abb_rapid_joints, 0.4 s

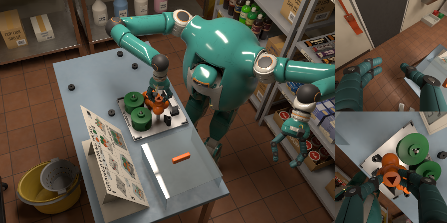R joints 96 56 -70 121 -79 91 -30, 348 -104 169, 0 -1 -100, 44 -90 1, 29, tips 0 -24 145, 12 22 146, -12 23 146. L joints 76 119 -46 112 -86 71 -49, 425 503 379, 65 20 -74, 31 -95 1, 39, tips 0 29 146, 12 -27 147, -12 -27 147. Torso joints 487. Base. Camera 1134 508 1376, -50 -35 -79, -61 79 3
T_ROB_R: MoveAbsJ [96.0,55.7,-70.1,121.0,-78.5,90.7,-30.2], vmax, fine, tool0;
T_ROB_R: g_MoveTo 29.0;
T_ROB_R: Set_thumb [0.0,-23.6,144.7];
T_ROB_R: Set_index [11.5,21.9,146.1];
T_ROB_R: Set_middle [-11.5,23.1,146.2];
T_ROB_L: MoveAbsJ [75.5,118.9,-45.6,111.8,-86.2,71.2,-49.3], vmax, fine, tool0;
T_ROB_L: g_MoveTo 39.4;
T_ROB_L: Set_thumb [0.0,29.0,145.6];
T_ROB_L: Set_index [11.5,-27.4,146.8];
T_ROB_L: Set_middle [-11.5,-27.4,146.8];
Set_torso [486.9];
Set_base [0.0,0.0,0.0];

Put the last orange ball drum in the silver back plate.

T_ROB_R: MoveAbsJ [95.4,55.5,-70.5,121.3,-79.5,90.2,-29.9], vmax, fine, tool0;
T_ROB_R: g_MoveTo 13.7;
T_ROB_R: Set_thumb [0.0,-3.5,136.7];
T_ROB_R: Set_index [11.5,5.9,140.2];
T_ROB_R: Set_middle [-11.5,7.0,141.1];
T_ROB_L: g_MoveTo 39.9;
T_ROB_L: Set_thumb [0.0,29.4,145.9];
T_ROB_L: Set_index [11.5,-27.8,146.8];
T_ROB_L: Set_middle [-11.5,-27.8,146.8];
Set_base [-0.2,0.0,0.0];
